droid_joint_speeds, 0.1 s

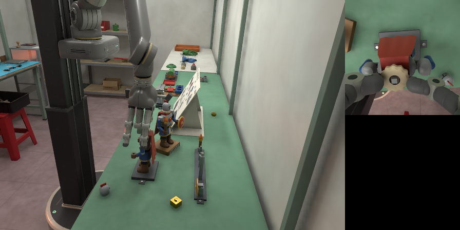R joints 36 48 -12 103 10 37 23, 432 -385 997, 0 2 -100, -7 -100 -2, 28, tips 0 -36 159, 30 95 176, 0 15 160, -30 108 170. Torso joints 976. Camera 639 -1185 1425, -12 91 -41, 99 14 3

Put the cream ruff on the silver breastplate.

[0.01, 0.06, 0.01, -0.03, 0.02, -0.03, 0.00, 0.91, 0.000, 0.000, 0.000, 0.000, 0.000, 0.000, 0.000, 0.000, 0.000, 0.000, 0.000, 0.000, 0.000]
